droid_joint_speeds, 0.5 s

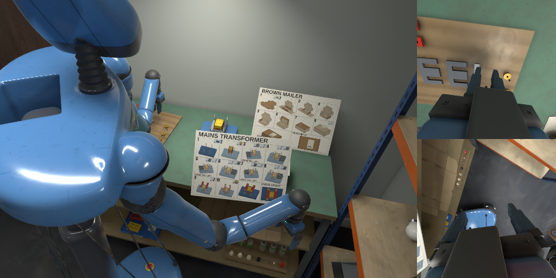R joints 3 27 81 0 -108 -3, 590 -242 906, 0 0 -100, 0 -100 0, 94. L joints 63 28 87 0 -111 -19, 317 683 951, 3 7 -100, 70 -71 -2, 26. Torso joints 708. Base. Camera 34 -693 1936, 31 69 -65, 92 -38 4

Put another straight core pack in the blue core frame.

[0.00, 0.00, 0.00, 0.00, 0.00, 0.00, 0.00, 0.10, 0.07, -0.28, 0.00, 0.07, 0.07, 0.73, 0.000, 0.000, 0.000, 0.000]
